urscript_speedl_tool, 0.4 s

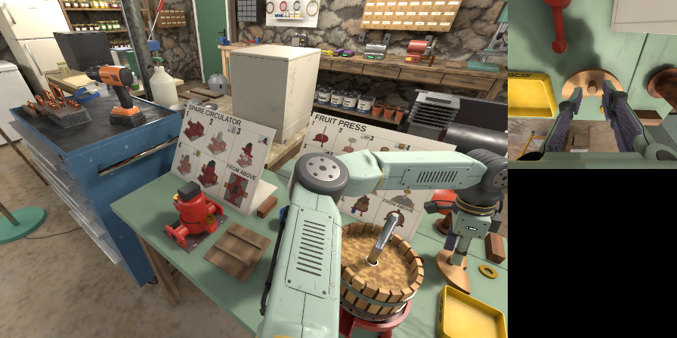R 519 504 341, 18 98 -12, 56 0 83, 34. Base. Camera 564, 0 58 82, 100 0 0

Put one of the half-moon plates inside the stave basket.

speedl(in_tool([0.006, 0.001, 0.041, 0.00, 0.00, 0.00]), a=5)
rq_move(254)
set_base([0.000, 0.000, 0.000])
